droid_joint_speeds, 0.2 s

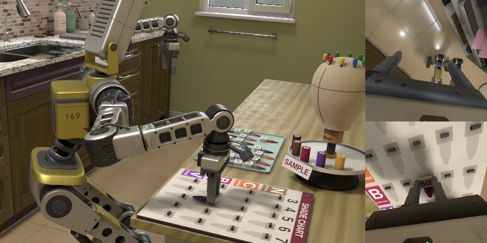R joints 94 113 -79 106 -88 104 34, 227 -558 34, 0 0 -100, -65 -76 0, 29. L joints 148 57 -127 93 119 -103 29, 405 343 181, 0 0 -100, 0 -100 0, 110. Torso joints 220. Base. Camera -238 -1503 568, 35 89 -31, 94 -35 5

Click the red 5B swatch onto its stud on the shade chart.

[-0.08, 0.04, -0.24, 0.02, -0.04, -0.30, -0.03, 1.00, -0.01, -0.04, 0.01, -0.02, 0.01, 0.00, 0.01, 0.00, -0.001, 0.000, 0.000, 0.00]
